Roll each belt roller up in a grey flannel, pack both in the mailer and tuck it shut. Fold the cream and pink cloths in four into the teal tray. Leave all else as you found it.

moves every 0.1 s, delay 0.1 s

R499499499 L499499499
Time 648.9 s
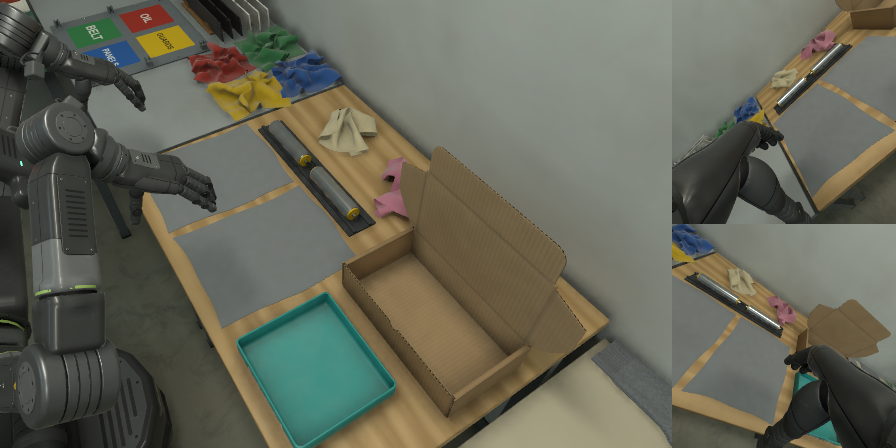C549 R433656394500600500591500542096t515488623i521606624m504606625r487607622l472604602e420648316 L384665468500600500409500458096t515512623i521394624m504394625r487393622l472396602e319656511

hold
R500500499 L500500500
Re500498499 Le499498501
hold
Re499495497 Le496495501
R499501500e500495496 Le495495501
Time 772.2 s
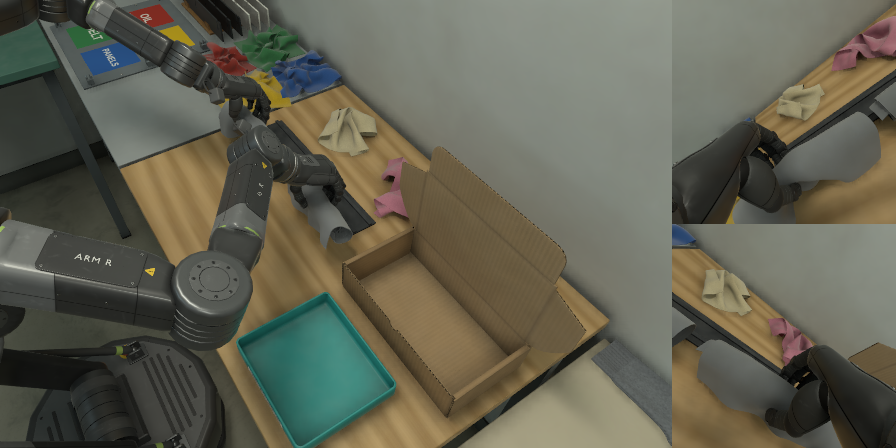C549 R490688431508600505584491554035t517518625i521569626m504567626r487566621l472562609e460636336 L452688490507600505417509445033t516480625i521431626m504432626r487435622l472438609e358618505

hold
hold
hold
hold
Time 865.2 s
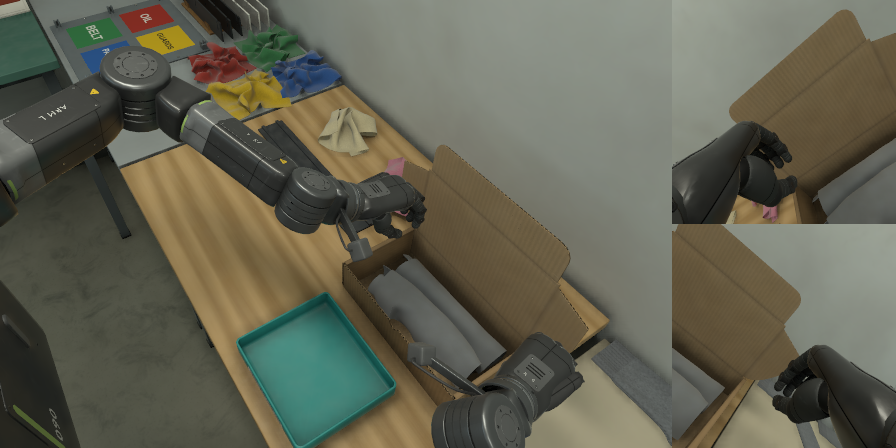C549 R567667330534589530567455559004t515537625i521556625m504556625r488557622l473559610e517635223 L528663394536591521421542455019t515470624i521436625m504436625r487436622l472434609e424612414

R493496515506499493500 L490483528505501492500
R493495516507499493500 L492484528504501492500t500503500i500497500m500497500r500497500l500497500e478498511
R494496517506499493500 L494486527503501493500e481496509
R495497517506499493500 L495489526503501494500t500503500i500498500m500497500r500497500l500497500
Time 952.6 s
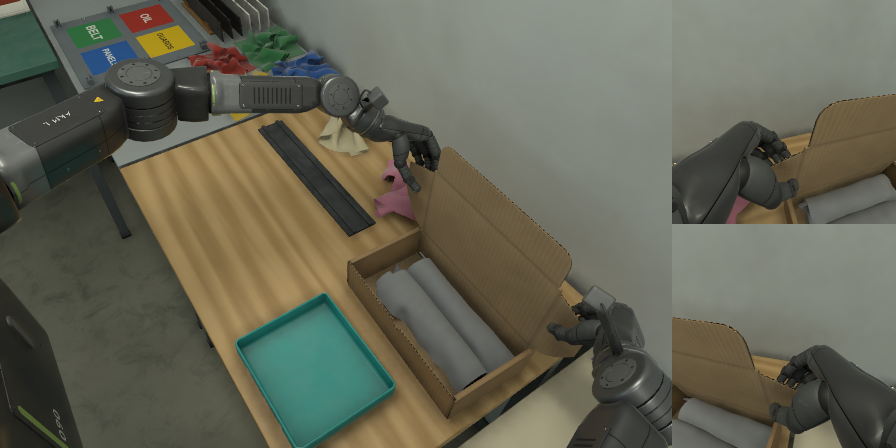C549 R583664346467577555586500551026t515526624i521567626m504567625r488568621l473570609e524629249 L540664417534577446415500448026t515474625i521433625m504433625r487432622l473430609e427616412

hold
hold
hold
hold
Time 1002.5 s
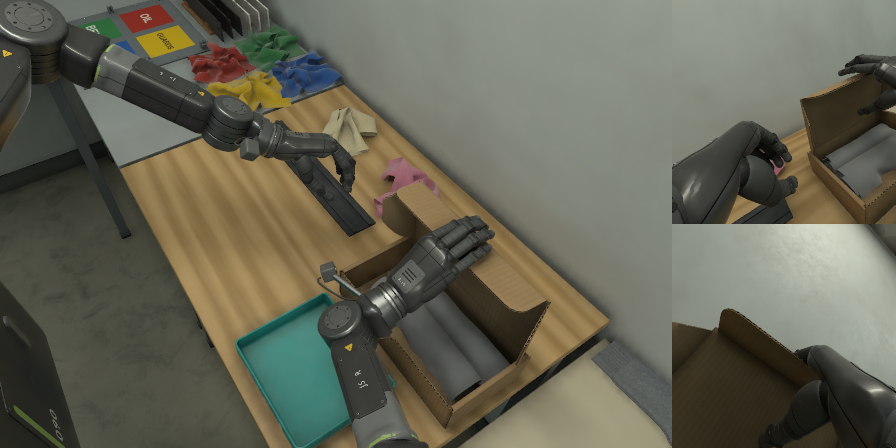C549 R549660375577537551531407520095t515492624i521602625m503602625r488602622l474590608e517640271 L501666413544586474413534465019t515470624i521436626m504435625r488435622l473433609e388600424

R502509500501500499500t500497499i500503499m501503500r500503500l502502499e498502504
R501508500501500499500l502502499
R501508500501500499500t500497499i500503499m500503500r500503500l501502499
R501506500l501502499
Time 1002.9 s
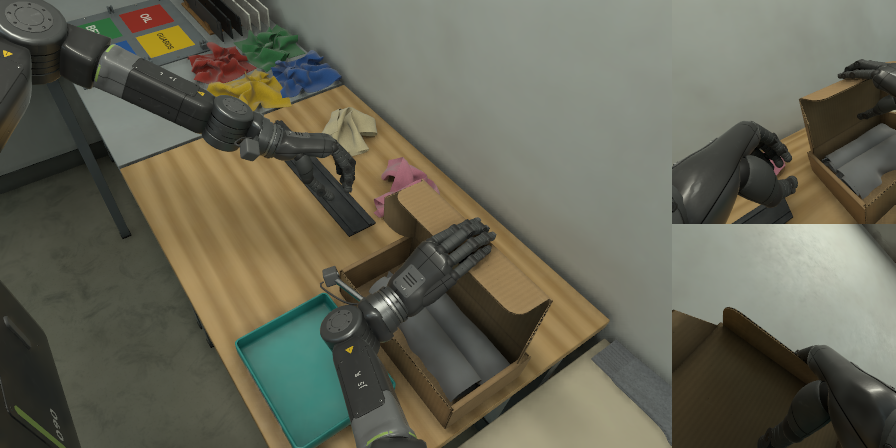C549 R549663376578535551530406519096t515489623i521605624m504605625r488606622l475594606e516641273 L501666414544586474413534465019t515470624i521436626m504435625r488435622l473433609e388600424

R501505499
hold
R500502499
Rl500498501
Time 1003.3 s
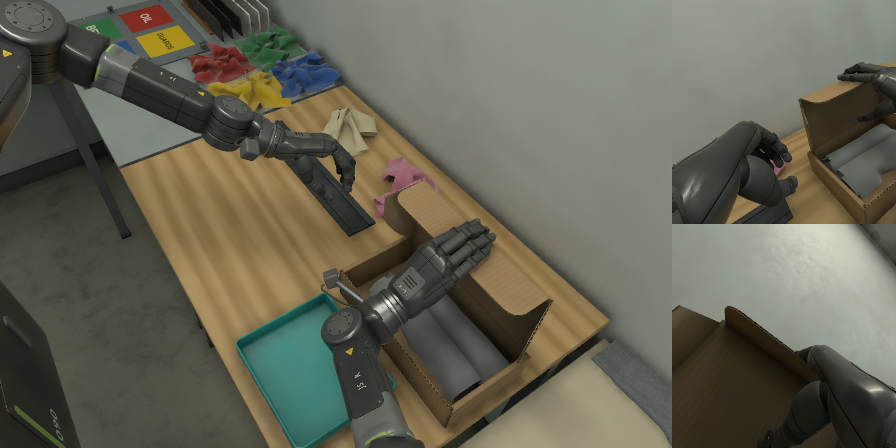C549 R550664376578535551529406519096t515488623i521607624m504606625r488607622l476597605e516642273 L501666414544586474413534465019t515470624i521436626m504435625r488435622l473433609e388600424

Ri499499500l499498501
Rl499497501
Ri500499500l499497501
Rl499497501
R500501499501500500500l499497502
Rl499496502
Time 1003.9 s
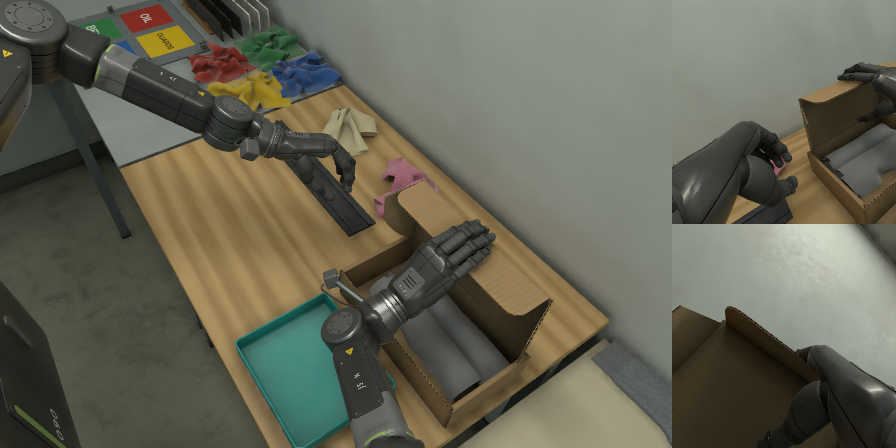C549 R550664376578535552529406519096t515488623i521606624m504606625r488607622l474596605e515642273 L501666414544586474413534465019t515470624i521436626m504435625r488435622l473433609e388600424

hold
hold
hold
Rl499496501
hold
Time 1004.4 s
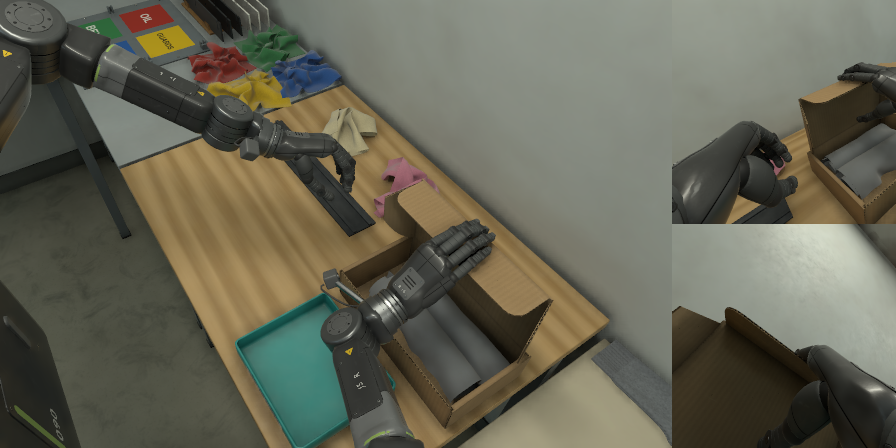C549 R549664376578535552529406519096t515488623i521605624m504606625r488607622l474596606e515642273 L501666413544586474413534465019t515470624i521436626m504435625r488435622l473433609e388600424

hold
Rl500495502
hold
Rl500494502
Rl500494502
hold
Rl500494502
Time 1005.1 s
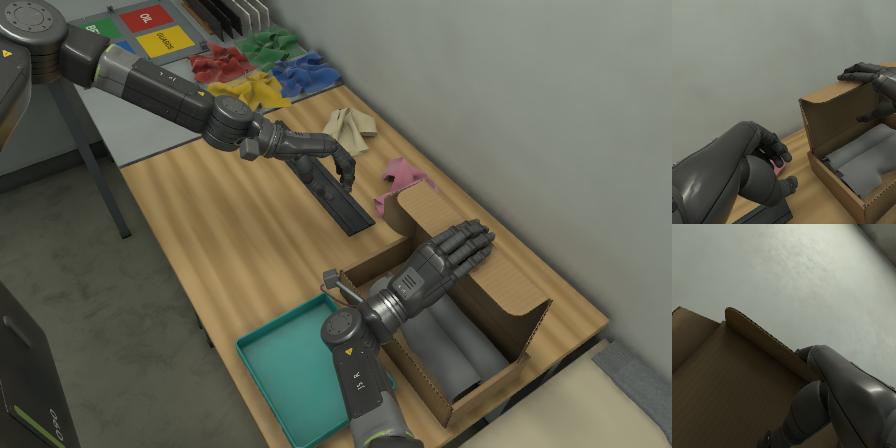C549 R549664376578534552529406519096t515488623i521605624m504606625r488607622l473595606e515642273 L501666413544586474413534465019t515470624i521436626m504435625r488435622l473433609e388600424

hold
Rl500493502
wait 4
Rl501493502
hold
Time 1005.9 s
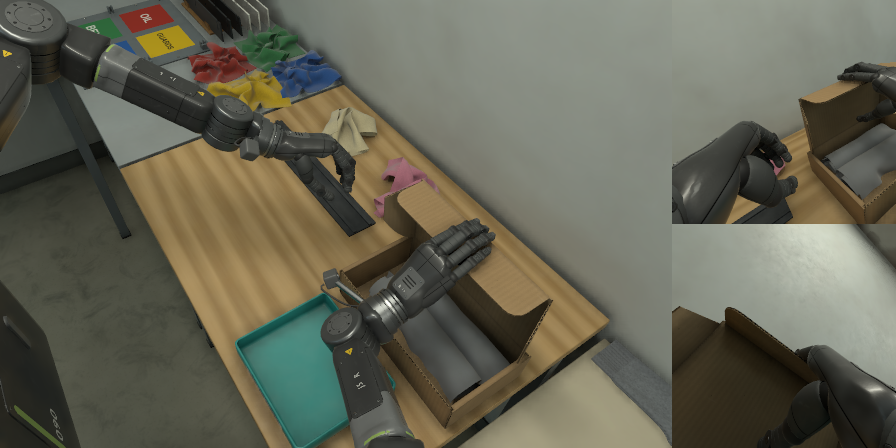C549 R549664376578534552529406519096t515488623i521605624m504606625r488607622l474595606e515642273 L501666413544586474413534465019t515470624i521436626m504435625r488435622l473433609e388600424

hold
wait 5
Rl501493502
hold
hold
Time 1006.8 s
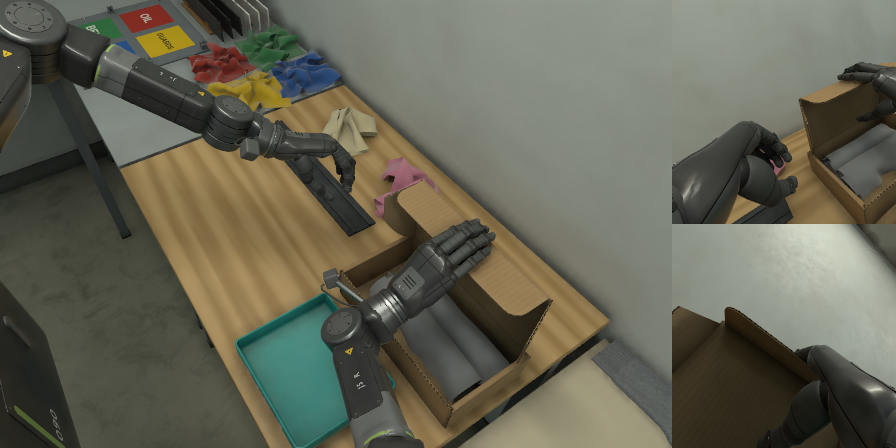C549 R550664376578534552529406519096t515488623i521605624m504606625r488607622l474595606e515642273 L501666414544586474413534465019t515470624i521436626m504435625r488435622l473433609e388600424

hold
hold
hold
hold
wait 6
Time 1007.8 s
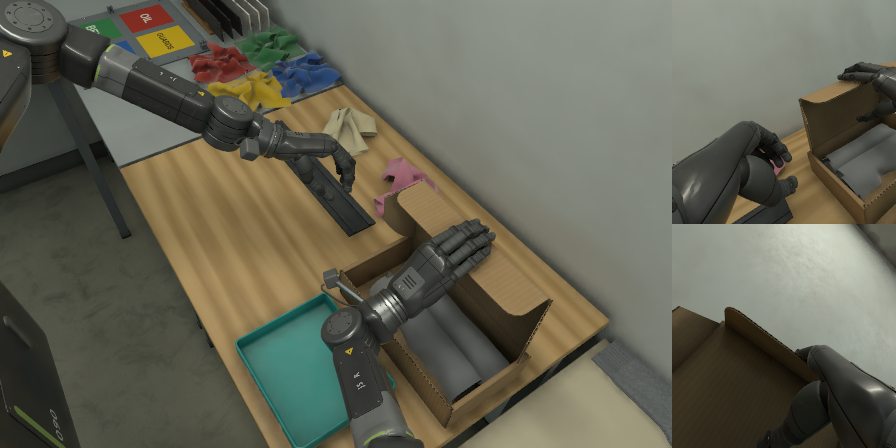C549 R550664376578534552529406519096t515488623i521605624m504606625r488607622l474595606e515642273 L501666414544586474413534465019t515470624i521436626m504435625r488435622l473433609e388600424

hold
hold
hold
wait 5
R502503500501500500500
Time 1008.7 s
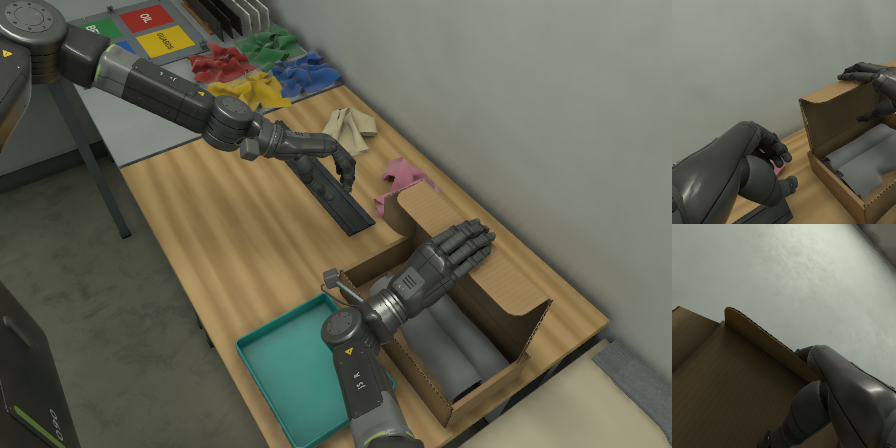C549 R550664376578534552529406519096t515488623i521605624m504606625r488607622l474595606e515642273 L501666414544586474413534465019t515470624i521436626m504435625r488435622l473433609e388600424

R504503501501500499500
R505504503502500498500
R506504504503500498500
R506504504503500498500
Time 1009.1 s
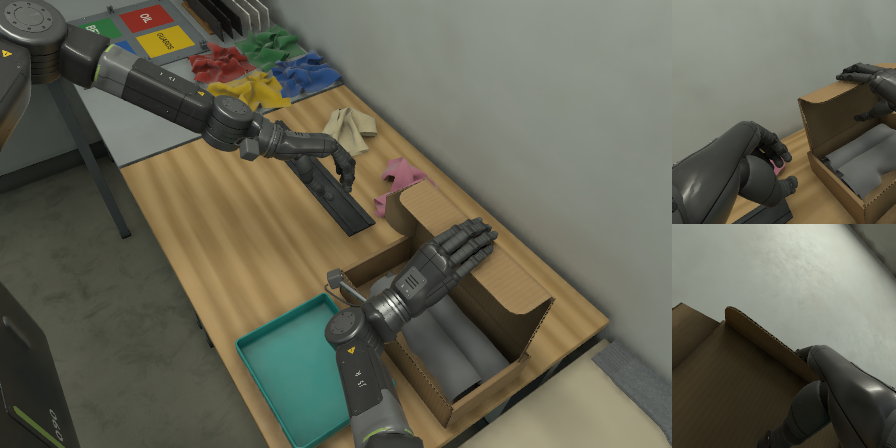C549 R551664377580530552525405517096t515488623i521605624m504606625r488607622l474595606e514643275 L501666413544586474413534465019t515470624i521436626m504435625r488435622l473433609e388600424

R506504504502500498500
R506504504502500497500
R506504504503499497500
R506504503503499498500l502493502
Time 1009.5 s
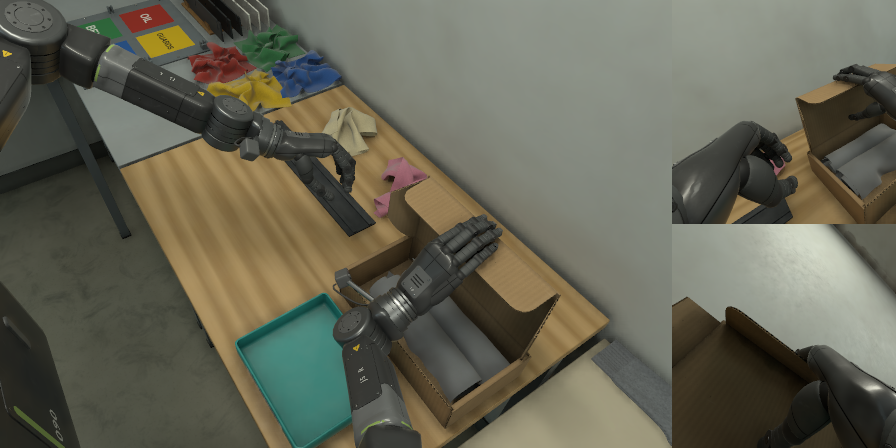C549 R554664379581524553520403514096t515488623i521605624m504606625r488607622l474595606e512644278 L501666413544586474413534465019t515470624i521436626m504435625r488435622l473433609e388600424

R506504503502500498500
R505504503502500499500
R503504502502500499500
hold
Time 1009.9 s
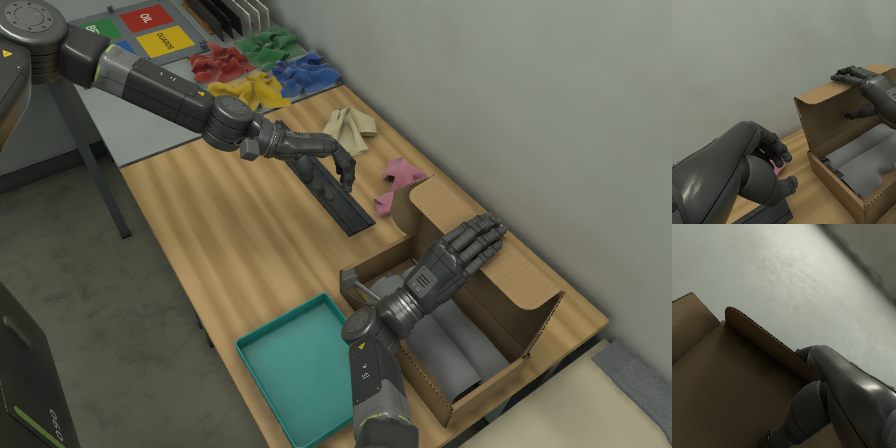C549 R556665380582521554517402511096t515488623i521605624m504606625r488607622l475595606e511645281 L501666413544586474413534465019t515470624i521436626m504435625r488435622l473433609e388600424

R500503500
Rl501493503
hold
hold
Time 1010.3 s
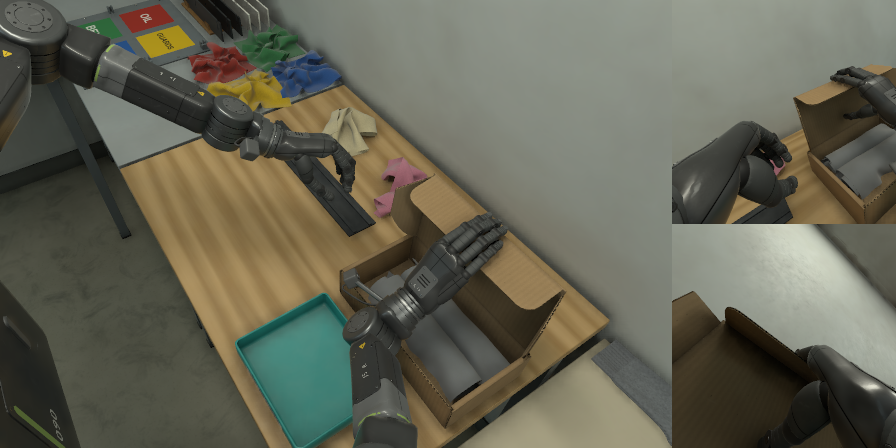C549 R557665381582520554517402511096t515488623i521605624m504606625r488607622l474595606e510646281 L501666413544586474413534465019t515470624i521436626m504435625r488435622l473433609e388600424

Rl501493502
hold
R498501499t501500501r500499500
R496498497499500503500l501494502
R493494495498500504500t500501501i500499501m500499500r500499500l501493502
R491491493498500505500e509491490
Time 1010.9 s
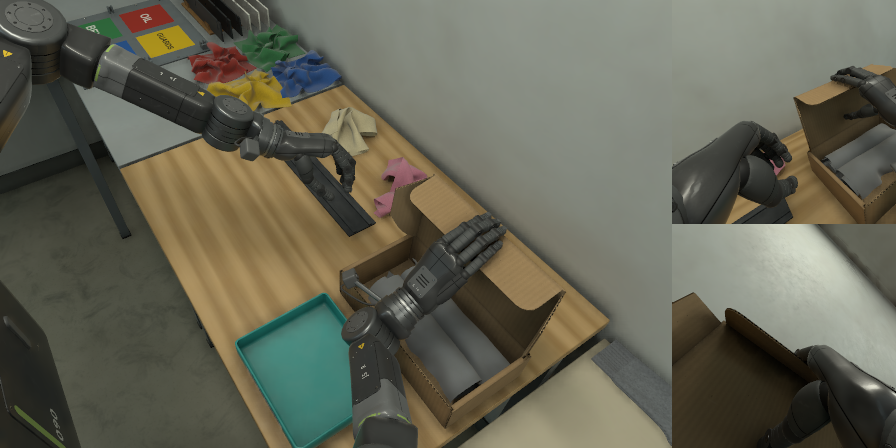C549 R556664380582523553519403512096t515488623i521605624m504606625r488606622l474594607e512645279 L501666414544586474413534465019t515470624i521436626m504435625r488435622l473433609e388600424

R490489493498500505500t500502501m500498500r500499500
R490488493497500505500l501497501
R491488493497500505500i500498501m500499500r500496500l498500501
R492488494497500505500t500507502i500494502m500498500l498512496
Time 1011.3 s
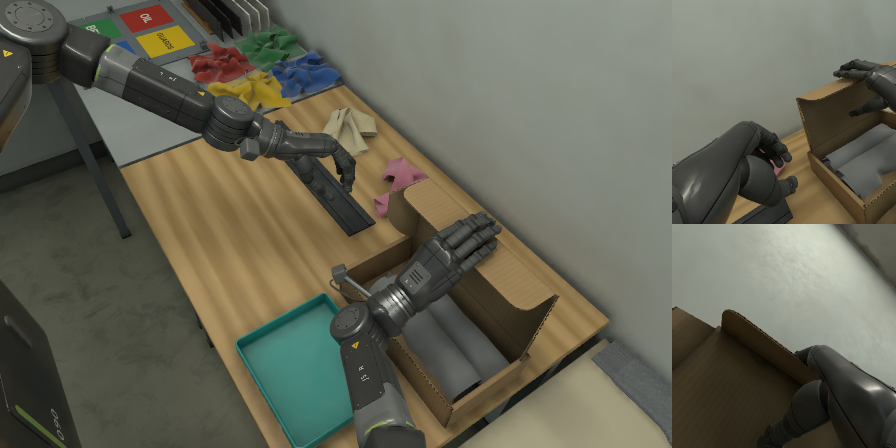C549 R551660378580530552526405516096t515490624i521604625m504604625r488605622l475589608e516641274 L501666414544586474413534465019t515470624i521436626m504435625r488435622l473433609e388600424

R493487495497500505500t500509502i500493501m500497500r500495499l498510497
R494487495497500505500i500495501
R493488494497500505500t500505501i500498500m500498500r500496500l500502499
R492489493497500506500t500504501i500498500m500497500l500499500
